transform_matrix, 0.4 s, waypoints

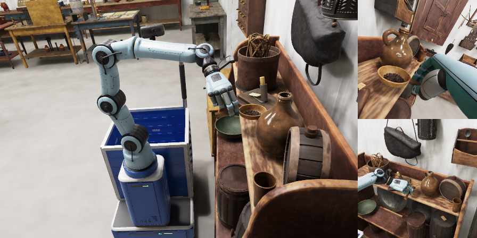R 509 482 90, 30 30 -91, 94 5 33, 10, tips 18 41 148, 28 70 149, 7 69 149, -12 51 67, -26 50 60. Camera 1336 350 604, -84 -8 -54, -3 100 -9
matrix: -0.143 0.943 0.300 0.509 0.953 0.050 0.299 0.482 0.267 0.329 -0.906 0.090; gripper: 0.010; thumb: 0.018 0.041 0.148; index: 0.028 0.070 0.149; middle: 0.007 0.069 0.149; ring: -0.012 0.051 0.067; little: -0.026 0.050 0.060

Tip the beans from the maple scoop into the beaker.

matrix: -0.318 0.896 0.309 0.575 0.947 0.287 0.141 0.422 0.037 0.338 -0.940 0.135; gripper: 0.000; thumb: 0.021 0.066 0.139; index: 0.026 0.058 0.144; middle: 0.007 0.058 0.144; little: -0.025 0.049 0.061
